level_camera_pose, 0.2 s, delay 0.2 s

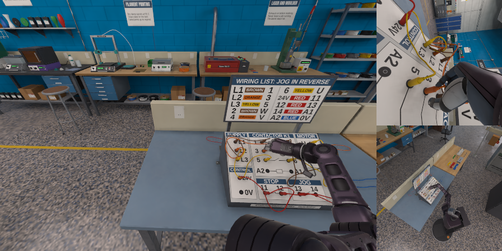R 384 477 474, 5 72 69, -94 -20 29, 13, tips 13 20 104, 14 56 105, 5 37 62, -8 34 55, -18 33 50. Base. Head -43 35. Camera 669, 0 58 82, 100 0 0
R596619369505572569406480529013t500500500i500500500m500500500r500500500l500500500 B500500500 E500500

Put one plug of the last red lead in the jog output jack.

R594619369506572569406480529014i499502500 E501500
